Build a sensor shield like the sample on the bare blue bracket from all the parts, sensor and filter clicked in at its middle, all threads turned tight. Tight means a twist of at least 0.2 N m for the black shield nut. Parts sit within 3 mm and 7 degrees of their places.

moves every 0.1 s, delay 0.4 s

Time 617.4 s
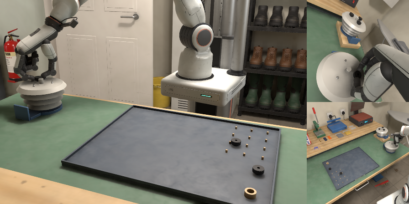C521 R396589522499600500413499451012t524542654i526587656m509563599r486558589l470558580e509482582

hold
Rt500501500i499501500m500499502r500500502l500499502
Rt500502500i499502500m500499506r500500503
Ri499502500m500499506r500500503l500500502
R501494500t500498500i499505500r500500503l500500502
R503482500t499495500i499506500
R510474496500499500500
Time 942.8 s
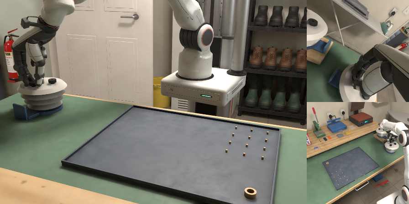C521 R397584507500600498415500553012t515545675i534578677m508581678r486561579l469559572e503493561

hold
Rt508516496i498493498m500490496
Rt501503499i500499499m500498499
Rt499499500i500501500m500501500
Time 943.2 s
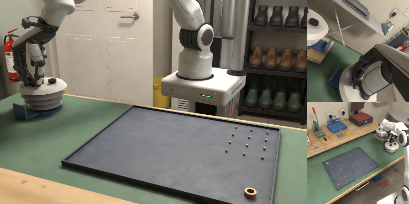C521 R397584507500600499413500550013t518545675i534578677m508581678r486561579l469559572e503492562

Rt499499500i500501500m500501500
Rt500498500i500502500m500502500
Rt501498500i500502500m500503500
Rt502493500i501511500m500511500r500498503l501498503
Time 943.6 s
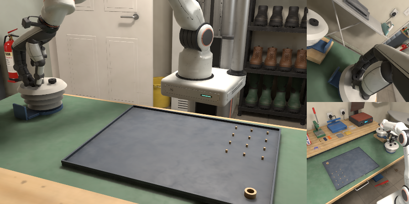C521 R397584507500600498413500550015t518543676i534579677m508582678r486561579l469559572e503492562

Rt502494500i501514500m500513500r500498505l500499505
Rt502497501i499512501m501513500r500495507l501496505
Rt502502501i499504501m501508500r500498508l501498506
Rr500500506l500500505
R500498501t502505500i499498500m500500499r500501507l501500506
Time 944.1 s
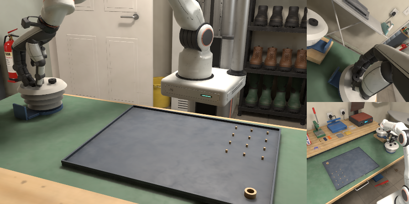C521 R397584507500600498414501551028t519538676i535586677m508589678r486560581l469558574e503492562

R500498501500498500500t501510498i499496499m500494499r500500501l501500501
R501499500500492500500t501513497i499495498m500492499r500500496l501501497
R501499500500485501500t501509498r500500496l501501496
R500498502500479501500t500495501i501503501m500500501r500500503l500500503
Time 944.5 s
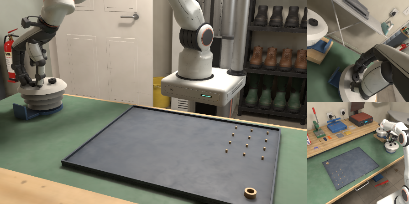C521 R397584507500600498414501551037t521538677i534594678m509599678r486558590l469556581e503492562

R499498502500475500500t500493501r500500503l500498504
R499499502500473500500t499492501r500500503
R501499501500474501500t499497500i500501500r500500502l500500502
R502499501499474500500
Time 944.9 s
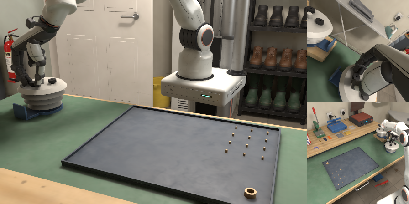C521 R397584506500600499407500536024t522545676i533589676m509591676r486557588l470557579e506489566

R501499501499475500500
R500499502499480500500t500501500
R501499502499486500500
R501499501499493500500
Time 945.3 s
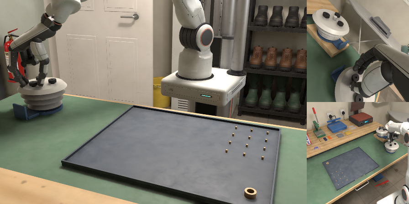C521 R397584506500600500400500497034t521538676i534593678m509594678r486557593l469555584e508485572

hold
hold
Rt500501500i500499500m500499500
Rt500504500i500496500m500496500
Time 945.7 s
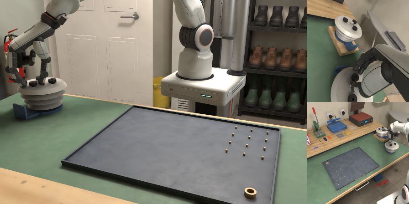C521 R397584506501600501404501471033t521539676i534593678m509594678r486557593l469556585e508484575

hold
Rt500504500i500495500m500496500
Rt500504500i500495500m500496500
Rt500499500i500495500m500496500
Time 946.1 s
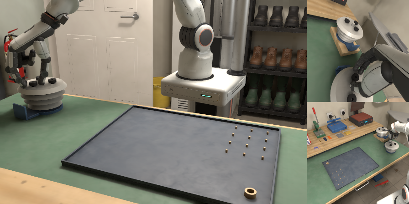C521 R397584507501600500404501470031t521540676i534592678m509592678r486557593l469556585e508484575

Ri500495500m500496500
Ri500495500m500496500
Ri500495500m500496500
Ri500499500m500496500
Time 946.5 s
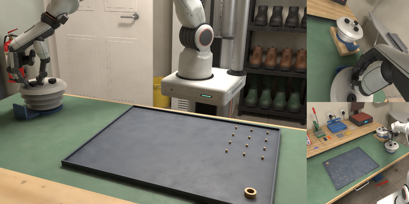C521 R397584507501600500404501470022t521543677i534586678m509587678r486557593l469556585e508484575

Rm500495500
Rm500495500
Rt500505499i499497499m500499499l501500499
Rt501516496i498491497m499495496r500500497l501500497
Rt502527492i497486495m499490494r500500496l501500496
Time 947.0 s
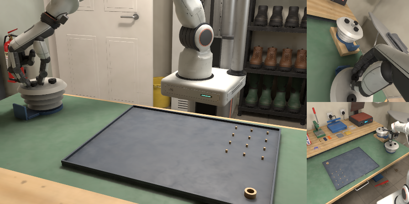C521 R397584506501600500404501470019t521541677i534582678m509581678r486557593l469556585e508484575

Rm499489495r500500496
Rr500500496l501501496
Rt504525492i497486495m499488495r500500496
Rt504528491i497485495m499487494r499500496l501501497
Rr499501496l500501497
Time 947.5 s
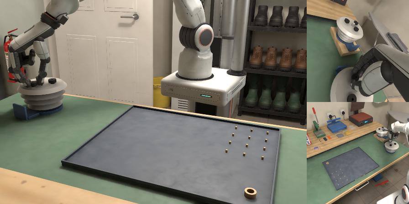C521 R397584506501600500404501470015t521544676i534581678m509580677r486557590l470556582e508484575

Rr500501496l500501497
Ri497485494m500488494r500501496l500501497
R500499501500505500500r500501497l500501497
R500499501500511500500
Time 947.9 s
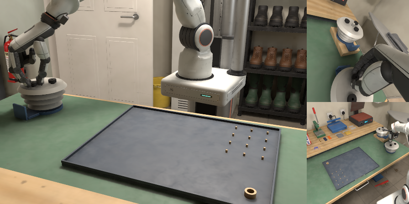C521 R397584506501600500405501470014t520544676i533580678m508580677r486557586l470557578e508484575

R501499501500515500500r499502498l500501498
R501499501500516501500
R501499501501515501500
R501499502501515500500t508528491r500502499
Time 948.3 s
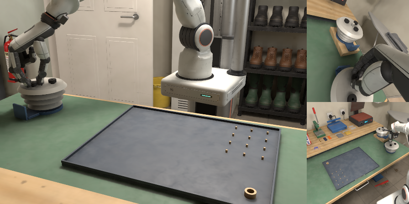C521 R397584506501600500403501475014t520544676i534580678m508580677r486558581l469558574e508485574

R501500501500515500500
R501500501500515500500t510528490m499485493
R501500501500515500500
R501500501500515499500t512528491
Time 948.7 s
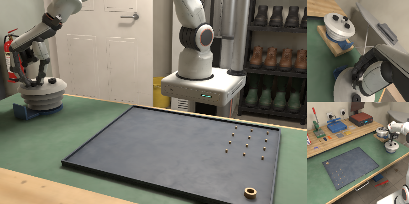C521 R397584506500600499400500497014t517545676i534579678m509581678r486560580l469559572e508486571

R501500500501515499500
R500499500501516500500
R501499500500516500500t513528491m500486494
R501500501500515500500
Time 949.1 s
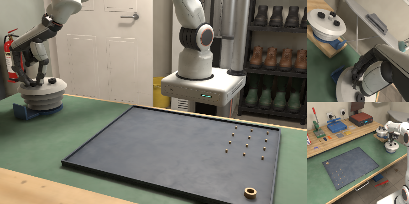C521 R397584507500600498402500520014t516545675i534579678m508582678r486561579l469559572e507488568

R501500501500515500500
R501500501501515500500
R501500501501510500500
hold
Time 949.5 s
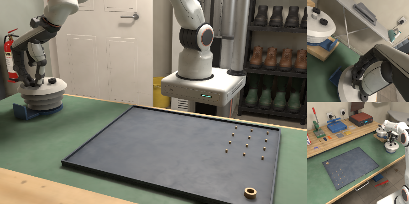C521 R397584506500600498409500542013t519545676i534578677m509581678r486561579l469559572e504491563

Rt513528490m498483492
R502500501499501499500
hold
R501499501500500500500
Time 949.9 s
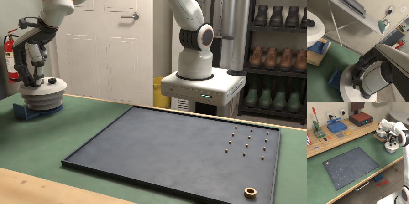C521 R397584506498600499417499556013t517545676i534577677m509582678r486561579l469559572e502494560

Rt514527491
hold
hold
hold
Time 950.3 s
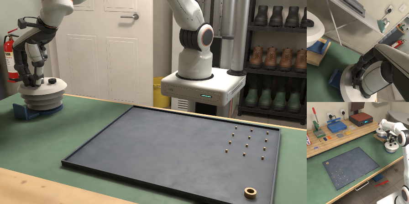C521 R397584506499600499417500556012t517546676i534577677m508582678r486561579l469559572e502494560

Rt513525492i497489496m500485493
Rt506511497i499495498m500493497
Rt499500500i500501500m499500500
Rt500499500m500501500
R501499501t500499500i500502500m500502500
Rt501498500i500502500m500502500
Rt501497500i500504500m500504500
Rt503492500i499512500m500511499r500498506l501498505
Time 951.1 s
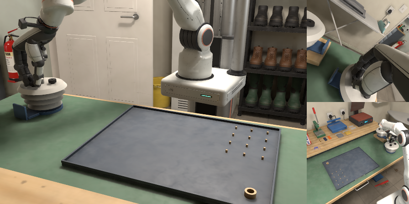C521 R397584506499600499417499556015t517544676i534579677m507583678r486561579l469559572e502494560

Rt503494501i499515500m501510500r500498505l500498504
Rt502498500i499511500m501505500r500497509l501497508
Rt501502500i500503500r500499506l500499505
Rt501503500r500500505l500500504
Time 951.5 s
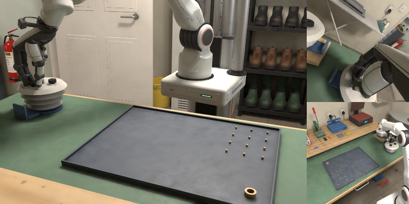C521 R397584506499600499417500556025t519540676i534584677m507589678r486561581l469559573e502494560

R500498500r500500503l500500502
R501498500500495500500r500500503l501500502
R501499501500488500500l501500502
R501499502500481500500i500500501r500499502l501500502
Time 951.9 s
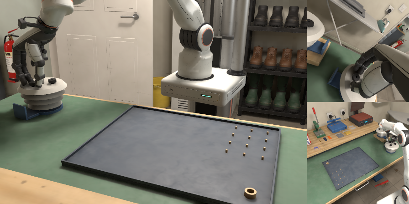C521 R397584506499600499417500556034t521539676i533594677m508594678r486558589l469556581e502494560

R501499501500475500500r500499502
R501499501500472500500l500499501
R501499502500472500500t500499500
R501499501499472500500
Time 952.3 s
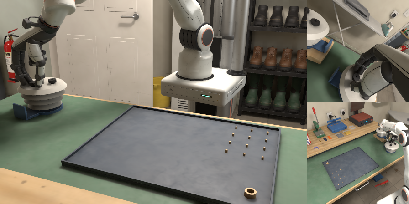C521 R397584506499600500409500542033t521540676i534594678m508594678r486558593l470556583e504491563

R501499501499472500500
R501500501499476500500
R501500502499481500500i500500499l501500500
R501500501499488500500
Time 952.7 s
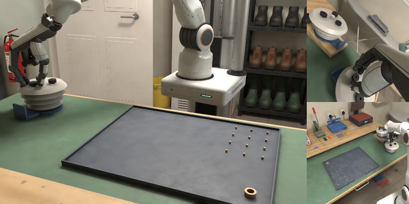C521 R397584506500600501400500500033t521539676i534594678m508594678r486557594l469555584e508486571

hold
hold
Ri500501501m501499500
Rt500504500i500497501m501495500
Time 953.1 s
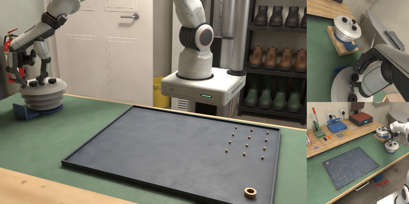C521 R397584507500600501404500471033t522539676i533594678m508594678r486557594l470555584e508484575

Rm500495500
Rt500504500i500494500m500495500
Rt500504500i500493499m500495500
Rt500499500i500493500m500495500
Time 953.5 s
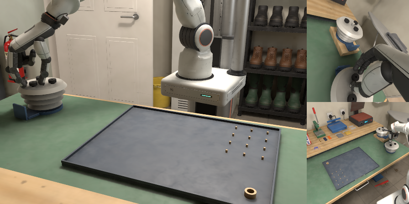C521 R397584506501600500404501471032t521540676i534594678m509592678r486557594l470555584e508484575

Ri500494500m500495500
Ri500495500m500494500
Ri500494500m500495500
Ri500494499m500499499
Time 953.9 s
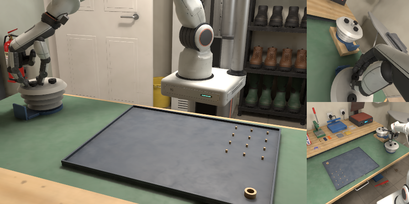C521 R397584507501600500404501471021t522543677i534586678m509585678r486557594l470555584e508484575

Rt500508499i499496499m499496498r500500499
Rt501519495i498492496m499491495r500500496l500501497
Rt503529491i497487495m499486494l501500496
Rt503529490i497486494m499486493r500500496l501501496
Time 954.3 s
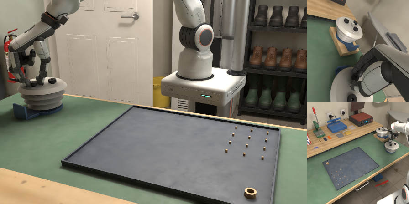C521 R397584506500600500404500471019t521541677i534581679m509582678r486557594l470555584e508484575

Ri497485494m499485493r500500496l501501496
Rr500500496
Rr500501496l500501497
Rr500501496l500501497
R501499501500504500500
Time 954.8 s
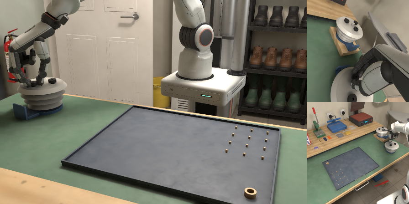C521 R397584506500600500404500471014t521545676i534580678m508580677r486557589l470556580e508484575

R501499501500511500500r499501496l500501497
R501499502500514500500
R501499502500515500500
R500499502500516500500t506528491r500502498l500501498
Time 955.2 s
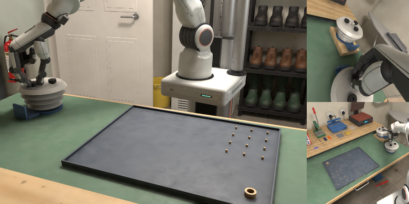C521 R397584506501600500404500472013t521545676i534580678m508580677r486558584l470558576e508484575

R500499501500516500500
R500499501500515500500
R501500501500515500500t510528490r499502499
R501500501500516499500
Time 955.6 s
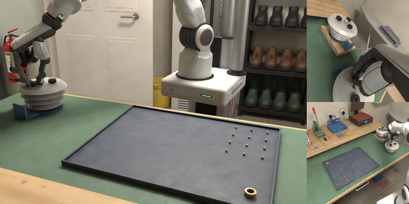C521 R397584506501600499400501492014t518545676i534580678m508581678r486558581l469559574e508485572

R501500501500516499500t512529490i497488495m499483492
R501500501500516500500
R501500500500515500500
R501499499501515500500t514529491i496487495
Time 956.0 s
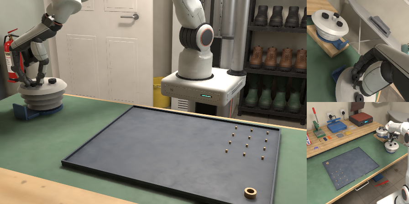C521 R397584506500600498401500514014t515545676i534578677m509582678r486561580l469560572e507487569

R501500499500515500500
R501500499500515500500
R501499501500515500500
R501500501500511500500
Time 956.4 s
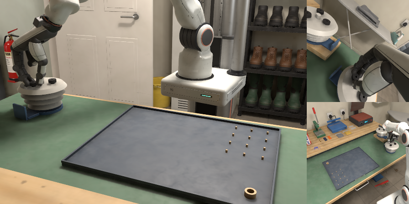C521 R397584507500600498407501537012t515545675i534579677m508580677r485561579l469560572e505490565

hold
hold
Rt511526492i497489496m500485493
Rt505512497i499495498m500493497
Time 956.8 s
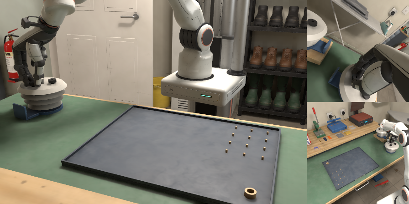C521 R397584507499600498417500556012t519545676i533578677m508581678r485561579l469560572e503493561

R502499501t500499500i500501500m499500500
Rt500499500m499501500
Rt500498500i500502500m500501500
Rt501498500i500502500m500502500
Rt501496500i499503500m500503500
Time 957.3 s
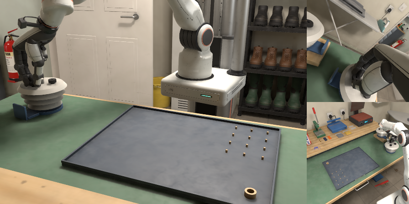C521 R397584507499600498418500557014t518545676i534579677m508582678r485561579l469560572e502493561

Rt502493500i500512500m501512500r500497504l501498505
Rt502496501i500514500m501513500r501496506l500498504
Rt502499501i500512500m502512500r501497509l500497508
R500499500t502501500i500503500m501507499r500499505l500499505
Rt502502500m501500500r500500503l500500504
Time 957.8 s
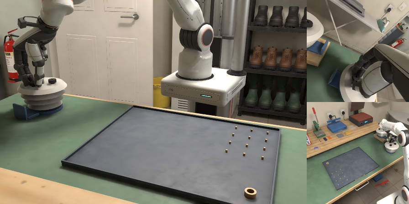C521 R397584507499600498418500557022t518541676i534583678m508585678r485561580l469560572e502493560

Rm500496501r500500503l501500502
R501499501500496500500t501501500m500495501r500500503l501500502
R501499501500490500500i500501501m499499500r500500505l501499504
R501499501500484500500i500500501m500499500r500500503l500500502
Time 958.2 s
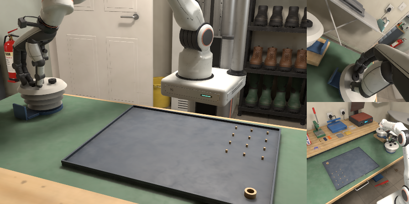C521 R397584507499600498418500557037t521538677i534595678m509599677r486557588l469557580e502494560

R500499500500480500500i500499500m500499500l501499502
R500499500500478500500t499499500m500499500
R501500501500477500500
R501499501500476500500
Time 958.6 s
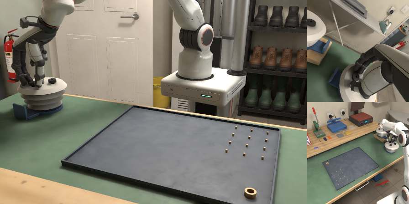C521 R397584507500600498413500549033t522540677i534595678m509595678r486557593l469556584e504491563

R501500501500477500500
R500500501500477501500
R501500501500477500500
R501500502500480500500
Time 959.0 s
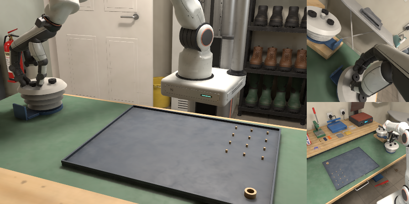C521 R397584506501600500401501517032t522540676i534593678m509593678r486557594l470555585e507487569

R501500502499484500500
R501500501499490500500
hold
Ri499500501
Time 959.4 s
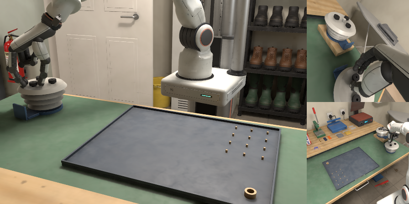C521 R397584506501600501401501483032t522540676i534593678m509594678r486557594l470555585e508485573

hold
Rm500499500
R501500502500500500500t500504500i500494500m500495500
hold
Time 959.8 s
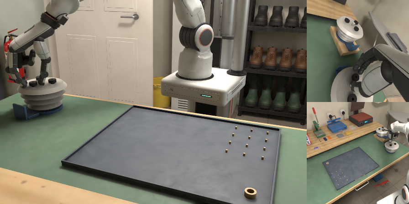C521 R397584506501600501404501471032t521540676i534593678m509594678r486557594l470555585e508485574

R501501502t500505500i500493499m500495500
Rt500504500i500493499m500495500
Rt500499500m500495500
Ri500496500m500495500
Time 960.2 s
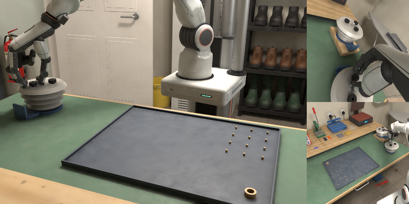C521 R397584507501600501404501471026t521542676i533589679m509590678r486557594l470555585e508484575

Ri500501500m500495500
Rm500495500
R501500501t500501500i500499500m500499500
Rt501513497i499493498m500495497r500500498l500500498
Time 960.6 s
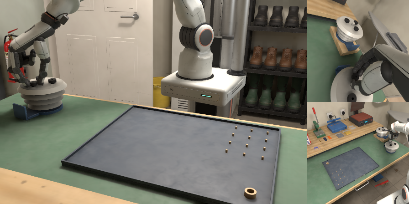C521 R397584507501600501404501471019t521543676i534583678m509583678r486557594l470555585e508484575

Rt502524493i498488496m499490494r500500496l500500496
Rt503529490i497485495m499486493l501500496
Rm499487494r500500496l501501496
Rr500500496l501501496
Rr499500496
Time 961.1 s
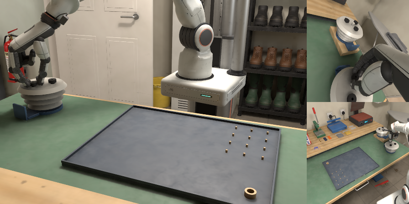C521 R397584507501600501404501471015t521545676i534582678m509581677r486557592l470556583e508484575

Rr499501496l500501497
Rt503527491r500501496l500501497
R500500501500504500500
R501500501500510500500r500501496l500501497
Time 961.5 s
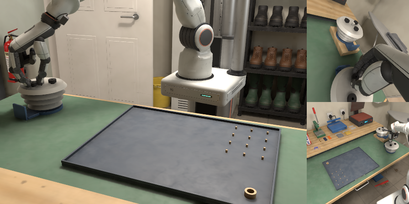C521 R397584507501600501404501471014t521546676i533582678m509580677r486557586l470556578e508484575

R501500501500515500500
R501500501501516500500
R501500501501515500500t506527491r499502499l500501499
R500499502500515499500
